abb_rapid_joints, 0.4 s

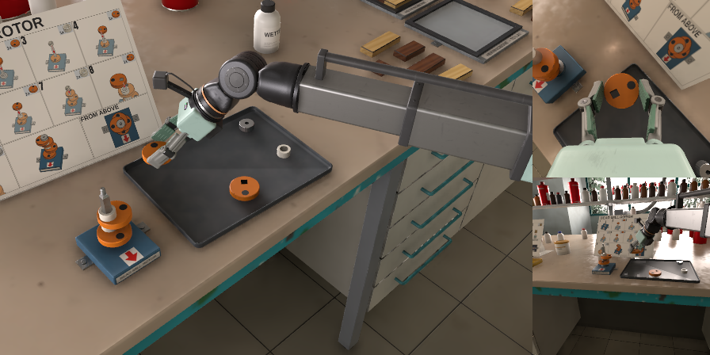R joints 63 90 154 154 18 -50 153, 511 -793 994, 50 -47 -73, -68 -73 0, 57. Torso joints 669. Base. Camera 994 -50 1746, -53 -50 -69, -72 70 4
MoveAbsJ [63.2,90.0,154.4,154.4,18.1,-49.7,152.9], vmax, fine, tool0;
g_MoveTo 56.6;
Set_torso [668.8];
Set_base [0.0,0.0,0.0];

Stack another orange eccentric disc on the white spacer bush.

MoveAbsJ [58.6,94.7,167.3,167.3,20.7,-55.6,149.1], vmax, fine, tool0;
g_MoveTo 47.2;
Set_base [-0.2,0.0,0.0];
